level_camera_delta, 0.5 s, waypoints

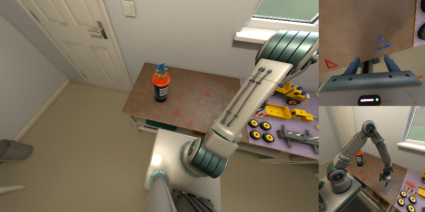R 495 698 258, -10 98 -17, 87 0 -49, 73. Base. Camera 1538, 0 87 49, 100 0 0

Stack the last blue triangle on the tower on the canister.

R546562473498524501500 B500500500
